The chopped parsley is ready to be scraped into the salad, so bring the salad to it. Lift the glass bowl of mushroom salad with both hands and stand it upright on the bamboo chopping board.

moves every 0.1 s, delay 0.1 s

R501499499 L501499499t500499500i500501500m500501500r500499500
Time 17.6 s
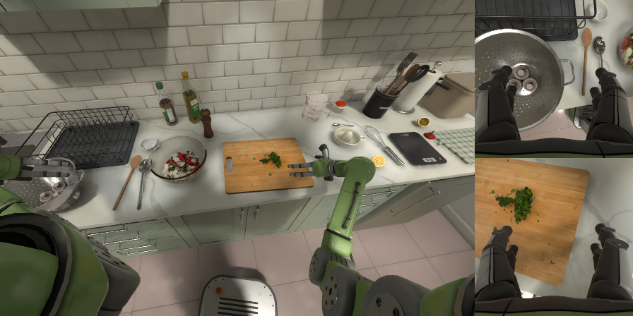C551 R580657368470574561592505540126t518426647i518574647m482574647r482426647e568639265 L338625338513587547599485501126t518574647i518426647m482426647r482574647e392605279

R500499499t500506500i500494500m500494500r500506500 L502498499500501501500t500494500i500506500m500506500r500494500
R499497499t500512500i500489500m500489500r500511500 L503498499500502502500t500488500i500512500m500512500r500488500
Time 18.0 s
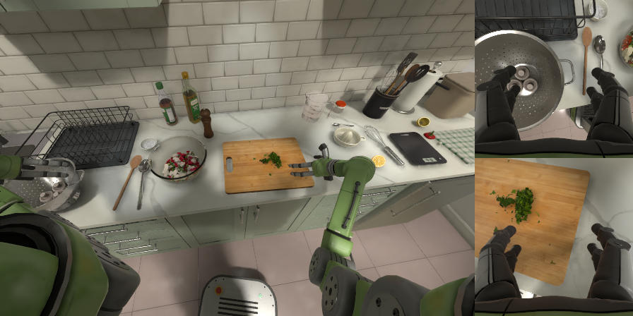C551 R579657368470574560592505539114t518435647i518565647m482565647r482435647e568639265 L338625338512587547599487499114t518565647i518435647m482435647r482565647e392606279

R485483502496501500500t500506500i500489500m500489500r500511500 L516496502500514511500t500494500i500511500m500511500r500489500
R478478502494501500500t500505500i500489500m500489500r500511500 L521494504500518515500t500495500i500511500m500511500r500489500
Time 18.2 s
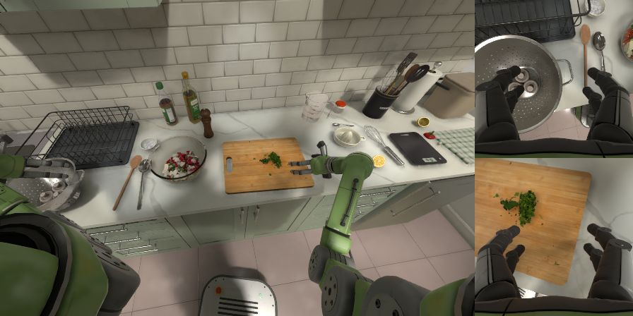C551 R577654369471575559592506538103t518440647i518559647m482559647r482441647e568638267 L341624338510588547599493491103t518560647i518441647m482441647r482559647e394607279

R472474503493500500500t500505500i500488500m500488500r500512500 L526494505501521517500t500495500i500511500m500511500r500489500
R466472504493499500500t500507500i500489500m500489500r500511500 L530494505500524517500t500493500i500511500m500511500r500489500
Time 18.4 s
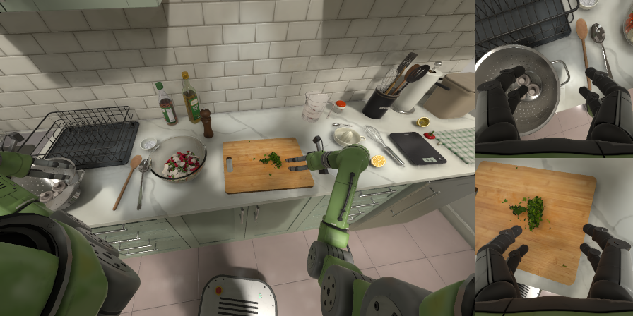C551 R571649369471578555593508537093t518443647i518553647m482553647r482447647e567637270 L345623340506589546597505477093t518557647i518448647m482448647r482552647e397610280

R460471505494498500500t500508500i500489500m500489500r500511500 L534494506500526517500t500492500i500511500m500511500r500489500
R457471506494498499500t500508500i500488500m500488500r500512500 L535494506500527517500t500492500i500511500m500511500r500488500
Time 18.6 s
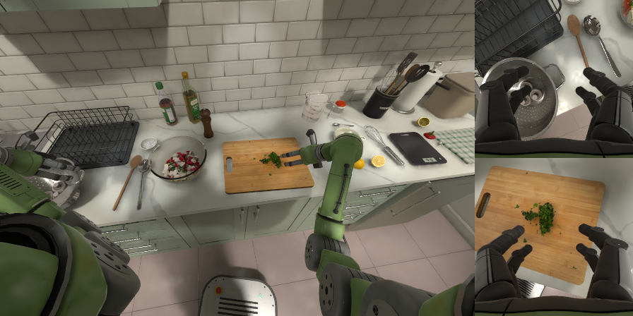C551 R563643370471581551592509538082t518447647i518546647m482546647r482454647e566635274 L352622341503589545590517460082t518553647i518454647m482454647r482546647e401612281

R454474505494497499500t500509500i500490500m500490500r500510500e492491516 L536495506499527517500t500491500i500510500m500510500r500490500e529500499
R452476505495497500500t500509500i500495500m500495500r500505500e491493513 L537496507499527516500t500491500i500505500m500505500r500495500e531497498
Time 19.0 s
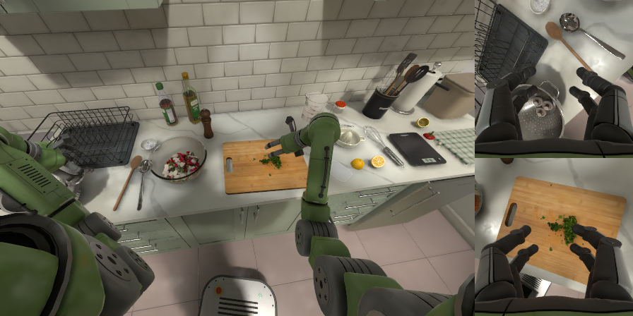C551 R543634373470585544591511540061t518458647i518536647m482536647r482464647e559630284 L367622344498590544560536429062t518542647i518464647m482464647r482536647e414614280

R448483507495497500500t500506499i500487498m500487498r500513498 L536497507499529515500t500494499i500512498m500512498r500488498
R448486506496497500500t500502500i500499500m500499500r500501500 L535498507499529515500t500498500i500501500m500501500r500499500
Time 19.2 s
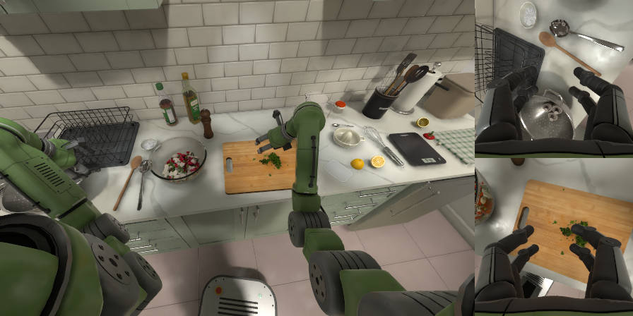C551 R532630375470587539590512542057t518462647i518535647m482535647r482465647e554626290 L375621346496590544539542418057t518538647i518465647m482465647r482535647e420615280

R448488505497497500500t500505499i500495499m500495499r500505499 L536499506499529514500t500495499i500505499m500505499r500494499
R448490505497497500500t500502501i500505501m500505501r500494501e486492508 L537500506499529514500t500498500i500495500m500495500r500505500e526496492
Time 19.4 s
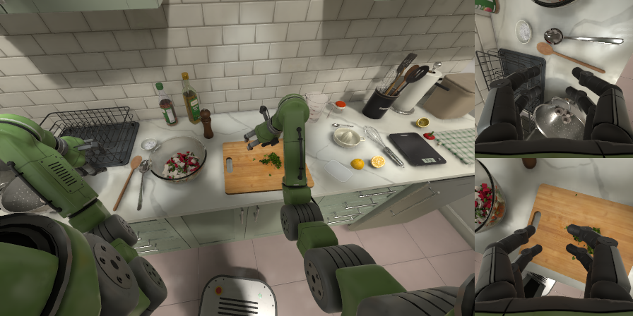C551 R520627376470588536589513543050t518464646i518530646m482530646r482470646e549622293 L382621348495590544515544411050t518536647i518470646m482470646r482530646e425616279

R449493506497498501500t500501500i500504500m500504500r500496500 L536501507500530514500t500499500i500496500m500496500r500504500
R448495506497498501500 L536503507500530514500
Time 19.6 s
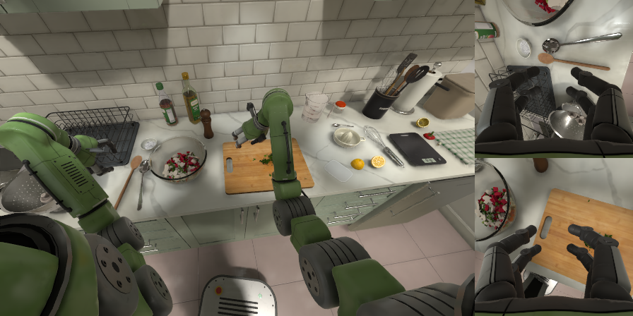C551 R509626377469589533588514545049t518466647i518531646m482531646r482468646e543618296 L390621349495590544491544410049t518534646i518469646m482469646r482531646e430615277

R450498506497499500500 L534504507499530513500
R452500506498499501500i500501500m500501500 L532506507499530513500
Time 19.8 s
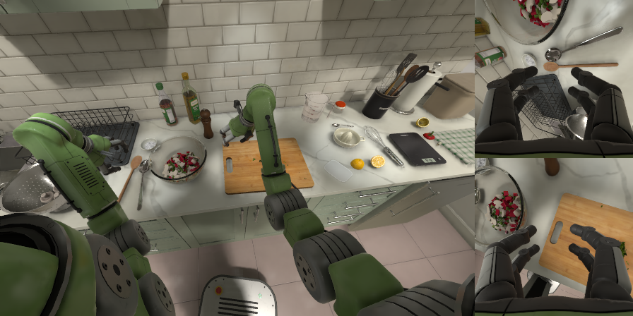C551 R497625379468590530588516545052t518465646i518534646m482534646r482466646e537614299 L397622351496589545467541415052t518534646i518466646m482466646r482534646e435616276

R455503506498500501500 L529507507500529512500
R460505505498501502500 L526508506500528512500
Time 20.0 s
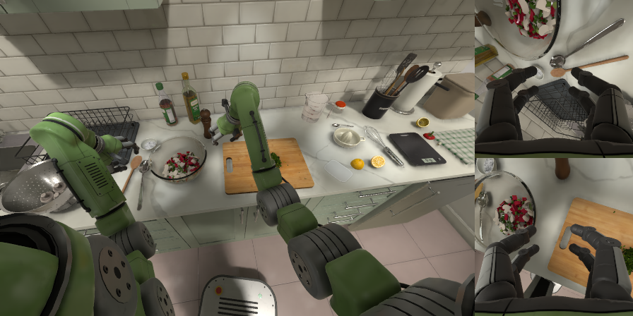C551 R487626380468590528588517545053t518465646i518534646m482534646r482466646e532610301 L404624353497589545445536425053t518534647i518466646m482466646r482534646e438616275

R467505504499501502500 L521508505500525511500
R474506504499501502500 L517509505500521509500
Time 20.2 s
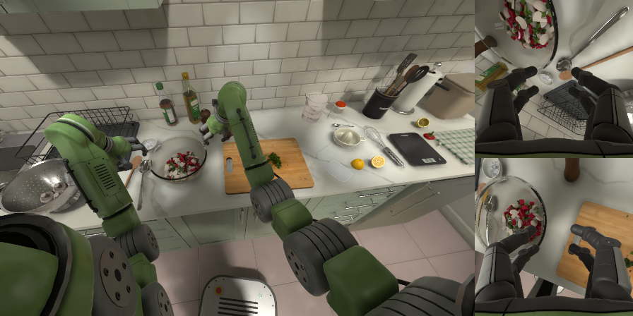C551 R479627382467591527588519544053t518465646i518534646m482534646r482466646e528607302 L409626354498589545428530438053t518534647i518466646m482466646r482534646e441617274

R481507503 L513508504500517507500
R487506502500501501500 L509507502500513505500
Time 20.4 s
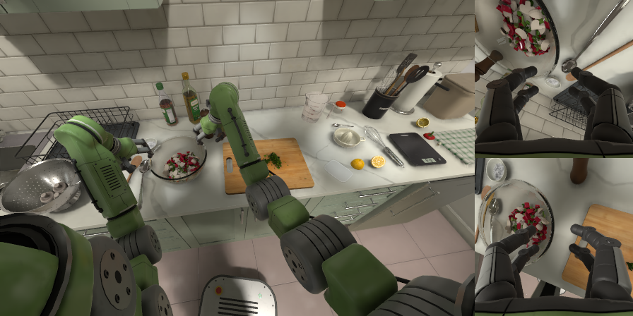C551 R473628383467591526588520543053t518465646i518534646m482534646r482466646e524604303 L412628356499589545418525449053t518534647i518466646m482466646r482534646e442618274

R492504501500501501500 L506504501500508503500
R496502500500501501500 L503502500500504502500
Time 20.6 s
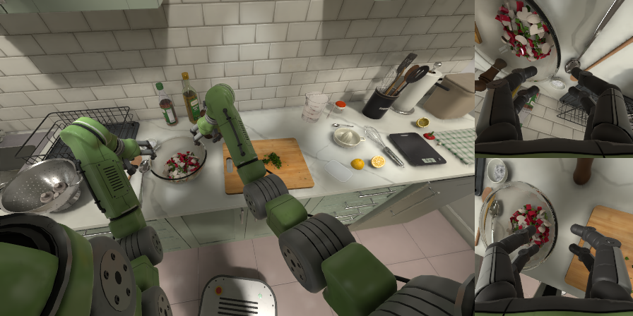C551 R470630383467591526588520543053t518465646i518534646m482534646r482466646e523603303 L413630356500589545413522456053t518534647i518466646m482466646r482534646e443619273

L502500499
hold
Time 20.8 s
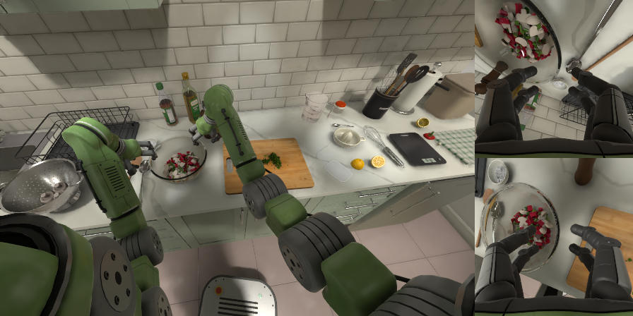C551 R470630383467591526588521542053t518465646i518534646m482534646r482466646e522603303 L414630357500589545412521458053t518534647i518466646m482466646r482534646e443619273

hold
R501499499
hold
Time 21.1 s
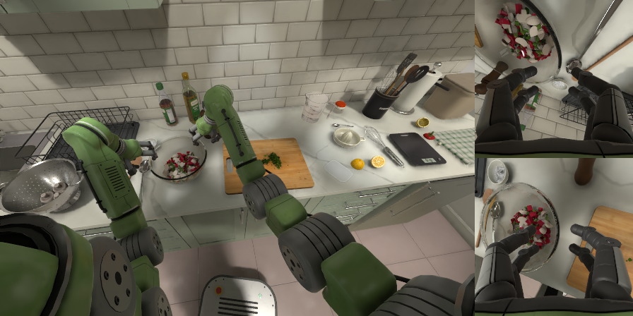C551 R470630384466591526588521542053t518465646i518534646m482534646r482466646e522603303 L414630357500589545412521458053t518534647i518466646m482466646r482534646e443619273

hold
L501499498
hold
L501498498
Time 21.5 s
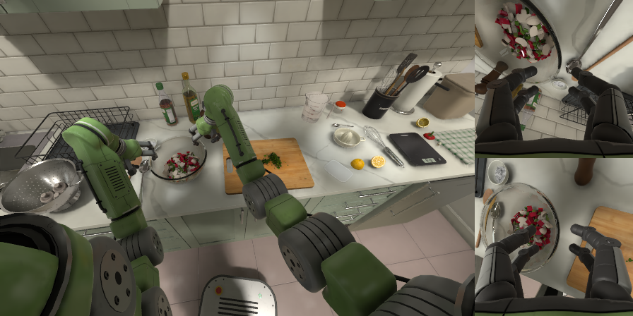C551 R469630384466591526588521542053t518465646i518534646m482534646r482466646e522603303 L414630356500589545412521458053t518534647i518466646m482466646r482534646e443619273

hold
hold
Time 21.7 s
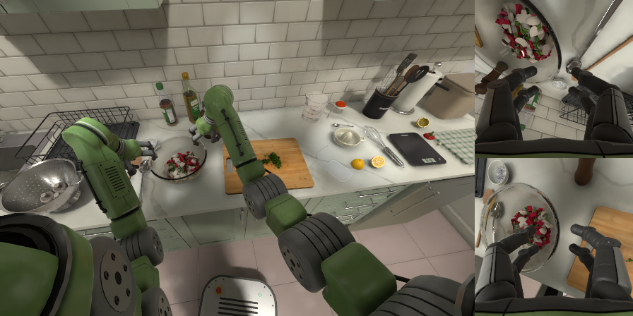C551 R469630384466591526588521542053t518465646i518534646m482534646r482466646e522603303 L414630356500589545412521458053t518534647i518466646m482466646r482534646e443619273

R500502499t500503500i500497500m500497500r500503500 L501502499t500497500i500503500m500503500r500497500
R500506499t500505500i500495500m500495500r500505500 L500506500t500495500i500505500m500505500r500495500
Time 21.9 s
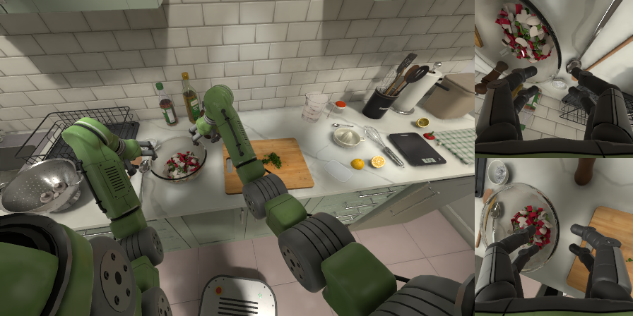C551 R469630384466591526588521542053t518465646i518534646m482534646r482466646e522603303 L414630356500589545412521458052t518534647i518466646m482466646r482534646e443619273

R499513500 L499513502501501500500t500495500
R498519501t500505500i500495500m500495500r500505500 L498519503t500495500i500505500m500505500r500495500
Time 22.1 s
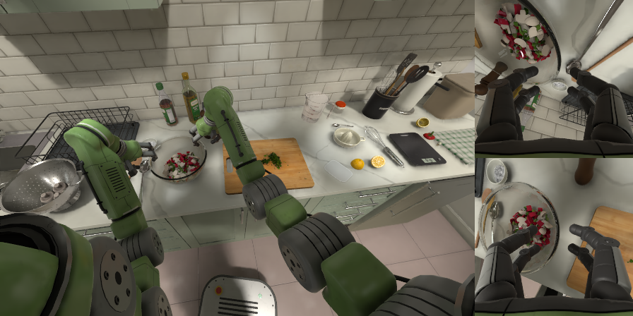C551 R469632384466591526588521542047t518469646i518531646m482531646r482468646e522603303 L413632357500589545412521458046t518531647i518469646m482469646r482531646e443620273

R498522502t500505500i500495500m500495500r500505500 L498523503t500495500i500505500m500505500r500495500
R498522502t500505500i500495500m500495500r500505500 L499523504t500495500i500505500m500505500r500495500
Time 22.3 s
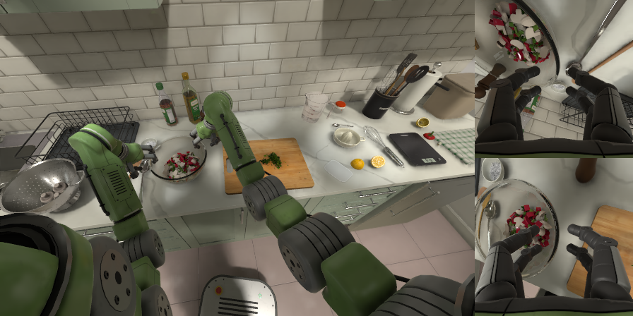C551 R468637384466591526588521542042t518471646i518529646m482529646r482471646e522604303 L413637358501589545411522459041t518528647i518471646m482471646r482529646e444622272

R498521502t500505500i500495500m500495500r500505500 L500522504t500495500i500504500m500504500r500495500
R497520502t500505500i500495500m500495500r500505500 L501520504t500495500i500504500m500504500r500496500
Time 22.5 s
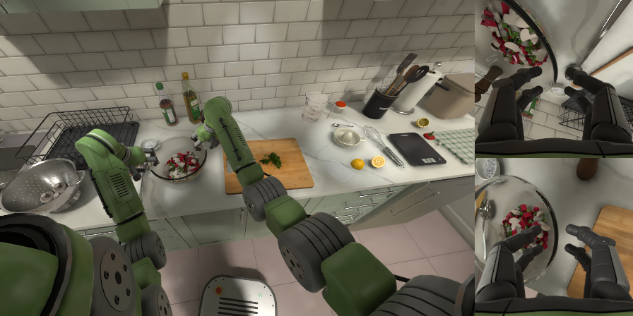C551 R468642385467591526588521542035t518474646i518526646m482526646r482474646e523605302 L413642359501589545411522459035t518525647i518474646m482474646r482526646e444624272

R497517501t500505500i500495500m500495500r500505500 L502518503t500495500i500504500m500504500r500496500
R497514500t500505500i500495500m500495500r500505500 L502515503t500495500i500504500m500504500r500496500
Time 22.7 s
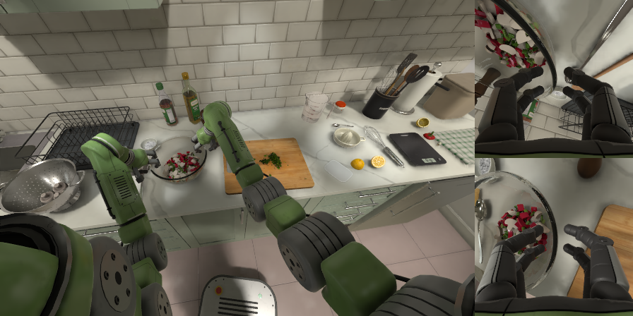C551 R467647386467591525588521542028t518478646i518522646m482522646r482477646e522605302 L413647360501589545411522459028t518521647i518477646m482477646r482523646e445627271

R498510499t500505500i500495500m500495500r500505500 L502511502t500495500i500504500m500504500r500496500
R498507499t500504500i500495500m500495500r500505500 L502507502t500495500i500504500m500504500r500496500
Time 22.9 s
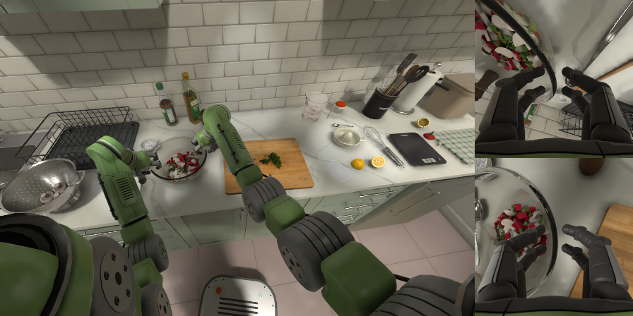C551 R466649386467591526588521542023t518481646i518520646m482520646r482480646e522605302 L413650361501589546411522459024t518519647i518478646m482478646r482521646e445627271

R499504498t500504500i500495500m500495500r500505500 L502504500t500495500i500504500m500504500r500496500
R500501499t500504500i500495500m500495500r500505500 L502501500t500495500i500504500m500504500r500496500
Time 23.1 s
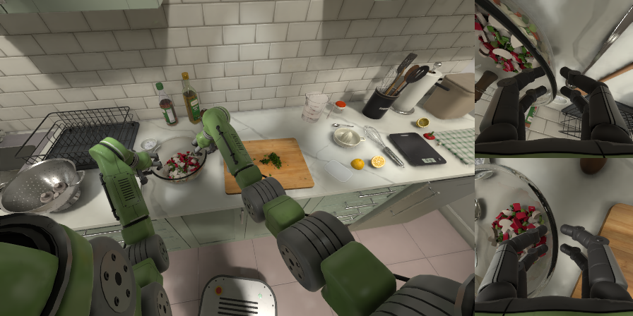C551 R465651386466591526588521542018t518483646i518518646m482518646r482482646e522605302 L413651361501589546411522459019t518516647i518481646m482481646r482519646e445628270

Rt500504500i500495500m500495500r500505500 Lt500495500i500504500m500504500r500496500
Rt500504500i500495500m500495500r500505500 L501499499t500495500i500504500m500504500r500496500
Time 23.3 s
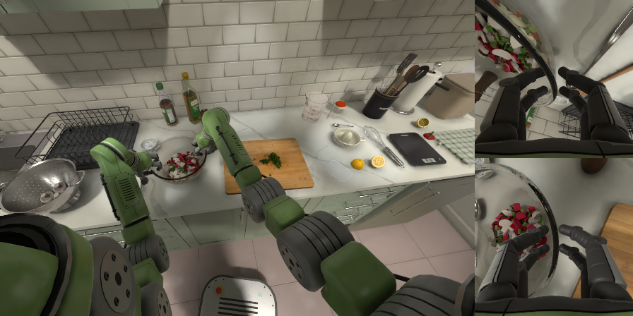C551 R465652386466591526588521542013t518486646i518515646m482515647r482485646e522605302 L413651362501589546411522459014t518513647i518483646m482483646r482517646e445628270

Rt500504500i500495500m500495500r500505500 Lt500495500i500504500m500504500r500496500
Rt500504500i500495500m500495500r500505500 Lt500495500i500504500m500504500r500496500
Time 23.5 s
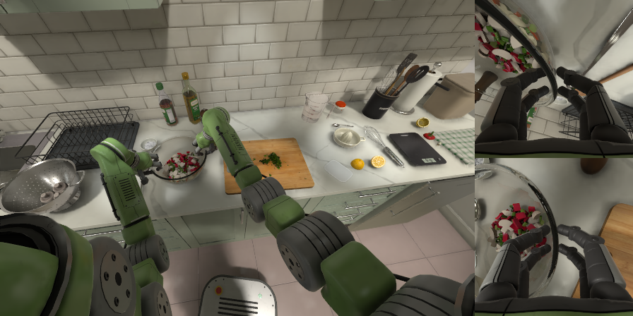C551 R465651386466591526588521542007t518488646i518512647m482512647r482488646e522605302 L413652362501589546411522459009t518510647i518485646m482485646r482515646e445628270

Rt500504500i500495500m500495500r500505500 Lt500501500i500504500m500504500r500496500
Rt500499500i500495500m500500499r500505500 Lt500501499i500504500m500504500r500496500
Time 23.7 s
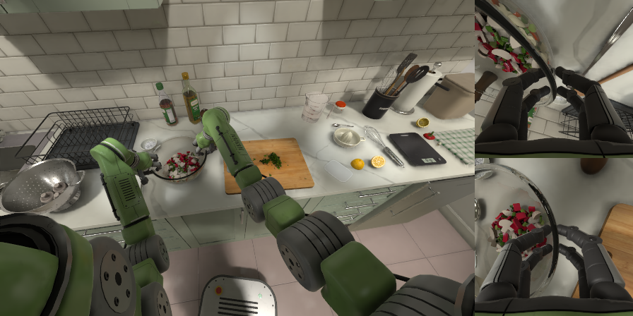C551 R465651386466591526588521542003t518490647i518509647m482510647r482491647e522605302 L413652362501589546411522459004t518508647i518488646m482488646r482512646e445628270

Rt500501499i500498499m500498499r500501499 Li500504500m500505500r500495500
Rt500511495i500485493m500484493r500514493 Li500504500m500499500
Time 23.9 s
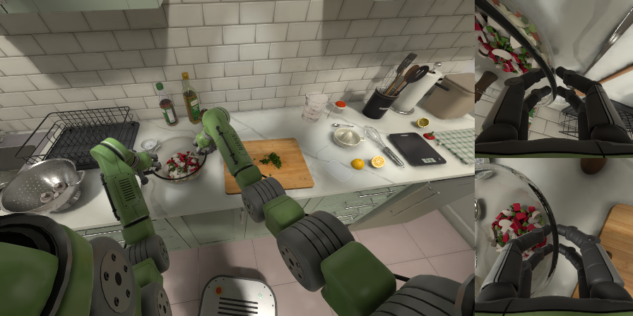C551 R465651386466591526588521542003t518489647i518508647m482510647r482492647e522605302 L413651362501589546411522459004t518510647i518490646m482489647r482510646e445628270

Rt500521489i500473483m500471484r500527483 Li500505500r500495500
Rt500527485i500465476m500463476r500535476 Lt500501500i500502500r500499500
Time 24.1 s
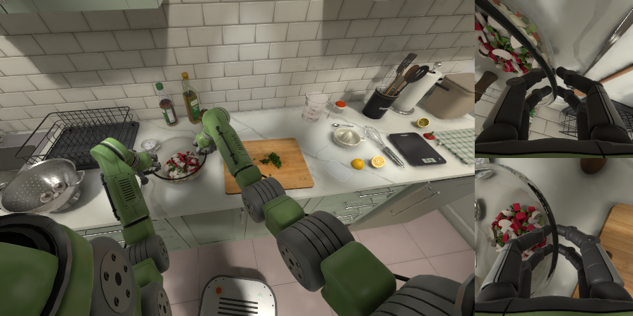C551 R465652386466591526588521542000t518491646i518507646m482509646r482493646e522605302 L413651362501589546411522459003t518510646i518491647m482489647r482508647e445628270

Lt500491496i500513493m500516493r500487493
Rt500525485m500465477 Lt500482491i500527484m500530485r500474484
Lt500475485i500536475m500537476r500465475
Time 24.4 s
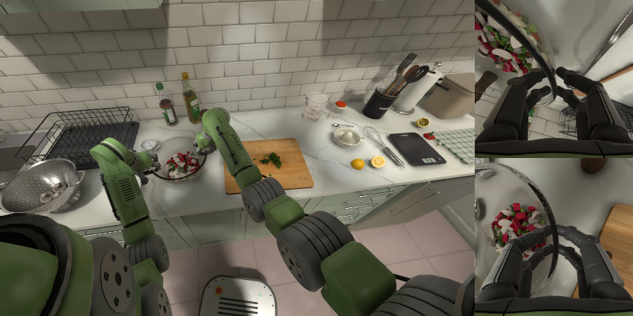C551 R465652386467591526588521542000t518492646i518507646m482508646r482494645e522605302 L413651362501589546411522459001t518509646i518492647m482489646r482507647e445628270

Lt500477486i500534476m500535477
Lm500534478
Lr500466477
R502497498
R502496497 L501497498
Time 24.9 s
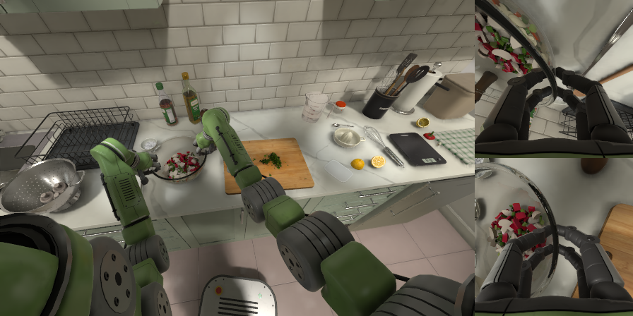C551 R465652386467591526588521542000t518492646i518507646m482508646r482494645e522605302 L413652361501589546411522459000t518507645i518493646m482492645r482506645e445628270

hold
hold
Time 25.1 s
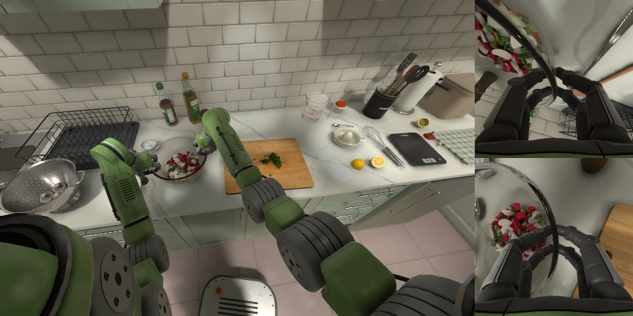C552 R466652386467591526588520542000t518492646i518507646m482508646r482494645e522606301 L413652361501589546411522459000t518507645i518493646m482492645r482506645e445628270

R502496498
R502495498 L501496498
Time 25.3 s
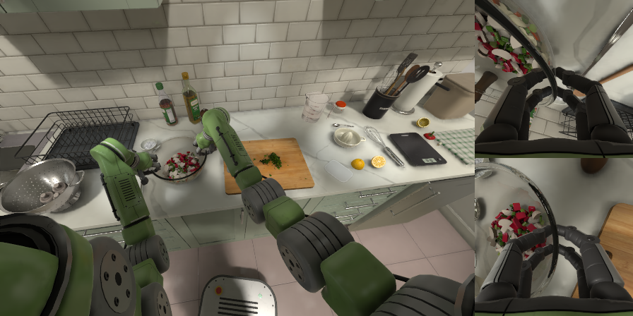C552 R466652386467591526588521542000t518492646i518507646m482508646r482494645e522606301 L413652361501589546411522459000t518507645i518493646m482492645r482506645e445628270

R502492498 L501493498
R502486498 L501486498
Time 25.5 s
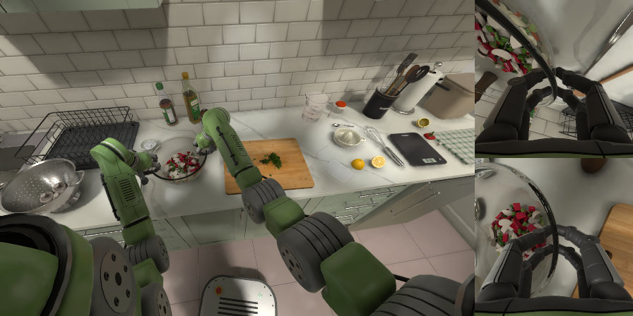C552 R466651385467591526588521542000t518492646i518507646m482508646r482494645e522606301 L414652361501589545411522459000t518507645i518493646m482492645r482506645e446628270

R504480498 L503479498
R511474496 L510474496
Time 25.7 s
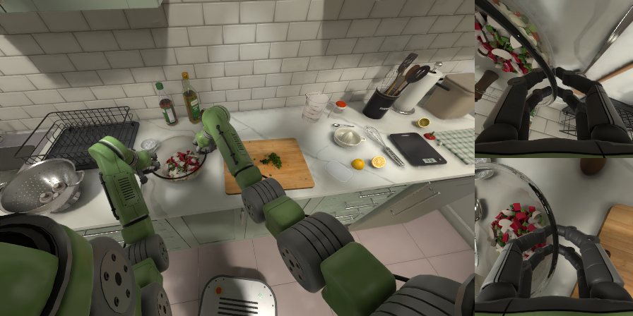C552 R466649385467591526588521542000t518492646i518507646m482508646r482494646e522605301 L414649361501589546411522459000t518507645i518493646m482492645r482506645e446628270

R520469495 L518470495
R532471494 L531472494
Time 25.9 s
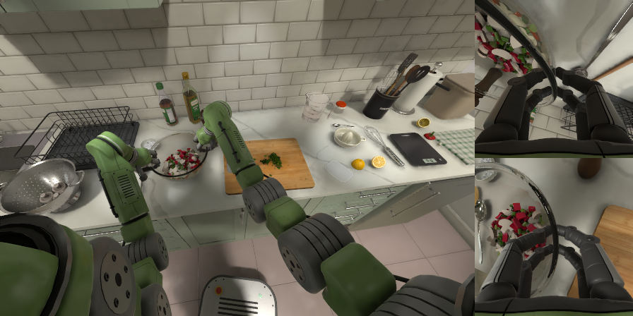C552 R468644385467591526588520542000t518492646i518507646m482508646r482494646e523605301 L416644361501589546411522459000t518507645i518494646m482492645r482506645e446626271

R543478493 L541479493
R552486492499501500500 L550486493
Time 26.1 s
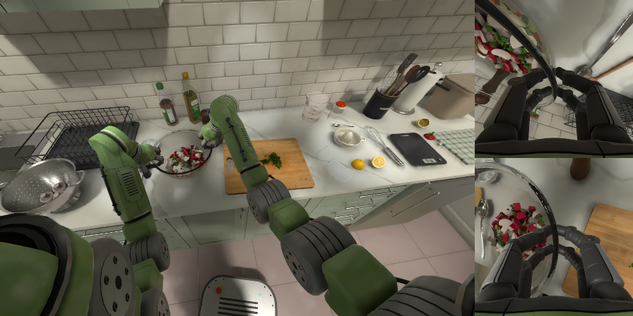C552 R475638384467591526588520542000t518492646i518507646m482508646r482494645e526607301 L423639360500589546411522459000t518507645i518493646m482492645r482506646e447625271

R555490492 L553490493500501500500
R557494492e528516498 L555494492e515499490
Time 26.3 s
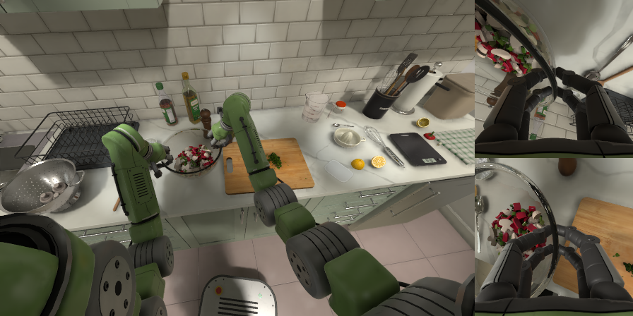C552 R486636383467591526589521541000t518492646i518507646m482508646r482494645e530610300 L434637359500589546411521459000t518507645i518494646m482492645r482506646e450625269

R557496492 L555496492e514500491
R557497492500501500500 L555497492e513502494
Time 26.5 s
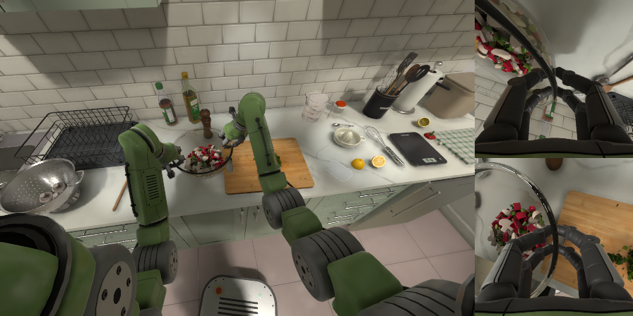C552 R497635382467591526589521541000t518492646i518507646m482508646r482494646e536613299 L445635358501589546411521460000t518507645i518493646m482492645r482506646e453624267

R557497492e516504498 L555498492e512501496
R557500491e527510496 L555500492500501499500e511501497
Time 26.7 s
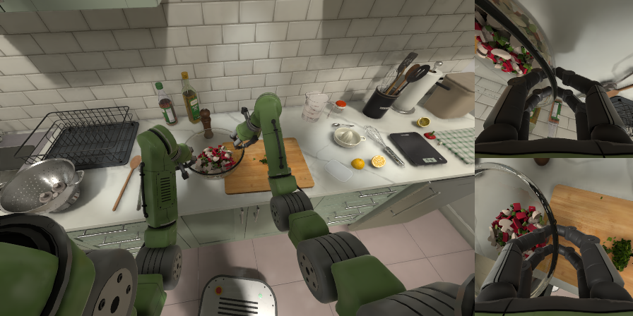C552 R509635380467590527589521541000t518492646i518507646m482508646r482494646e541616298 L457636357501589546411521460000t518507645i518494646m482492645r482506646e456625265

R556500491 L554501492
R553502492499501500500 L551502492
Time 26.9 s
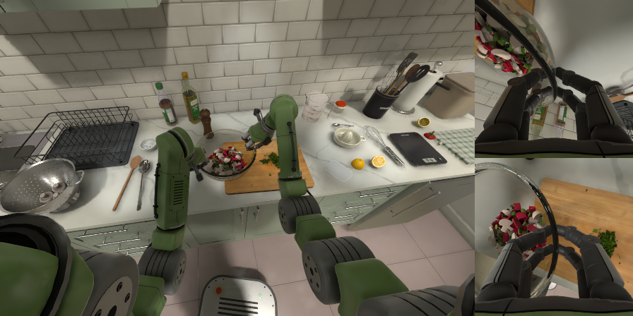C552 R520635379467590527589521541000t518492646i518507646m482508646r482494646e547618297 L468636356501589546411522460000t518507645i518494646m482492645r482506646e458625264

R548502493 L546502493
R541504493 L539504494500501500500i500533478m500535477r500467477
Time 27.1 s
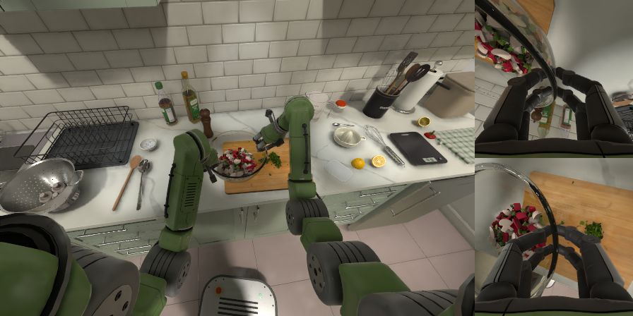C552 R533636377467591526589521540000t518492646i518506646m482508646r482494645e554620295 L481637354501589546411522461000t518507645i518493646m482492645r482506646e461625265

R534506494 L532506494
R523507496500501500500 L521508495
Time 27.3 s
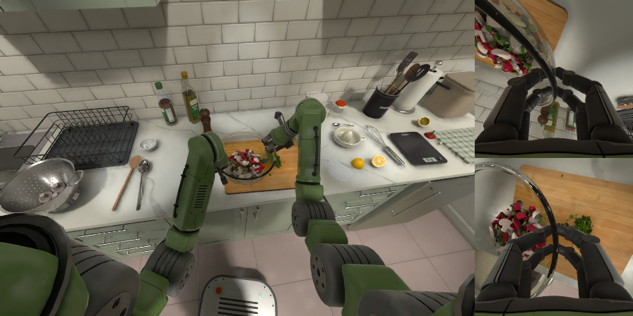C552 R539638377467591526589521540000t518492646i518507646m482508646r482494646e556621294 L486638354501589545410521461000t518507645i518493646m482492645r482506646e462625265

R514509496 L512510496
R507506497 L505507498
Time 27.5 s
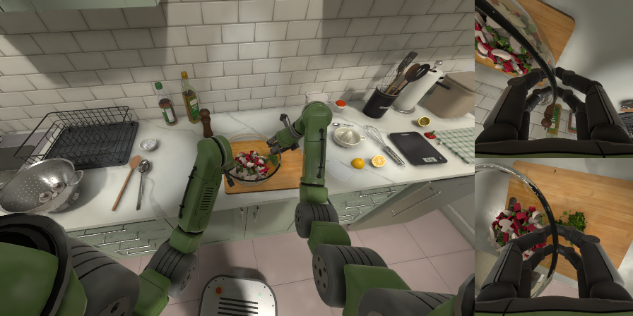C552 R543640376467591526589521540000t518492646i518506646m482508646r482494646e558622293 L490640353501589545410521461000t518507645i518493646m482492645r482506646e463626265

R502502498 L500503498
R500499498 L498500498
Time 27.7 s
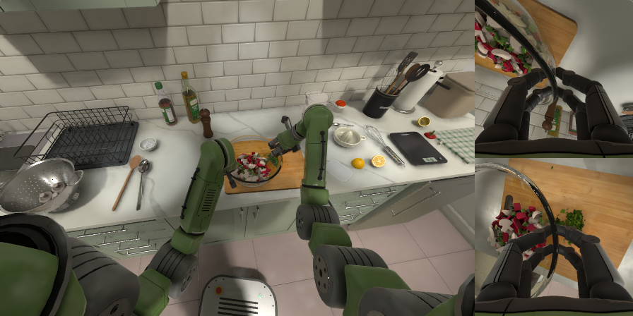C552 R544642376467591526589521540000t518492646i518506646m482508646r482494646e559623292 L492642353502589545410521461000t518507645i518493646m482492645r482506646e464627265

hold
hold
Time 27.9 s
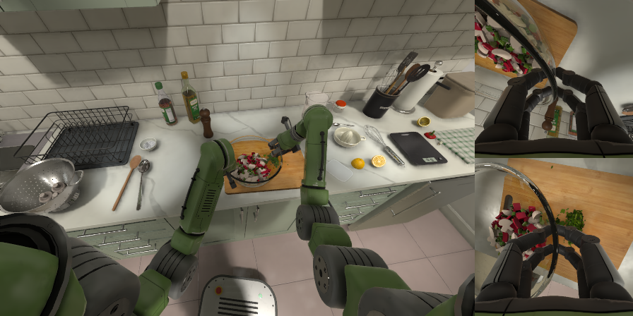C552 R544642376467591526589521540000t518492646i518506646m482508646r482494646e559623292 L492642353502589545410521461000t518507645i518493646m482492645r482506646e464627264

hold
R501498498 L499500498
R500501499 L499502498
